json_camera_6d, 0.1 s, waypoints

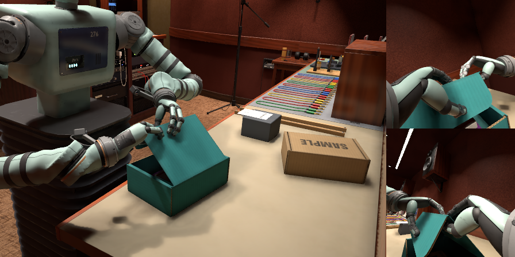R -89 17 768, 50 8 86, 73 -57 -38, 3, tips 9 27 103, 17 43 105, 4 44 106. L -73 11 815, -17 90 -41, -67 20 72, 53, tips 13 -3 104, 18 -67 105, 3 -69 105. Base. Camera 1278, 4 -93 -36
{"right": {"position": [-0.089, 0.017, 0.768], "rotation": [-0.465, -0.816, 0.344, 0.728, -0.573, -0.376], "gripper": 0.003, "thumb": [0.009, 0.027, 0.103], "index": [0.017, 0.043, 0.105], "middle": [0.004, 0.044, 0.106]}, "left": {"position": [-0.073, 0.011, 0.815], "rotation": [-0.723, -0.394, -0.567, -0.669, 0.198, 0.716], "gripper": 0.053, "thumb": [0.013, -0.003, 0.104], "index": [0.018, -0.067, 0.105], "middle": [0.003, -0.069, 0.105]}, "base": [0.000, 0.000, 0.000]}

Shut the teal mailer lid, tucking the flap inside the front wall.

{"right": {"position": [-0.089, 0.017, 0.768], "rotation": [-0.467, -0.814, 0.345, 0.736, -0.574, -0.360], "gripper": 0.000, "thumb": [0.013, 0.056, 0.089], "index": [0.016, 0.026, 0.096], "middle": [0.004, 0.034, 0.101]}, "left": {"position": [-0.073, 0.011, 0.815], "rotation": [-0.735, -0.385, -0.559, -0.662, 0.230, 0.713], "gripper": 0.035, "thumb": [0.013, -0.011, 0.105], "index": [0.018, -0.065, 0.105], "middle": [0.003, -0.067, 0.105]}, "base": [0.000, 0.000, 0.001]}
